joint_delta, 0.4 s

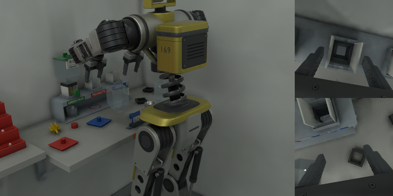R joints 65 51 -73 104 59 -76 49, 506 -230 184, 35 2 -94, 5 -100 0, 74. L joints 71 -5 -75 50 47 -79 61, 591 -39 170, 36 3 -93, 10 -100 0, 74. Torso joints 461. Base. Camera -812 870 610, 70 -64 -32, -69 -73 -4

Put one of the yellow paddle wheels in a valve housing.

R499499499499499501500500 L492601502777523375596500 T501 B500500500
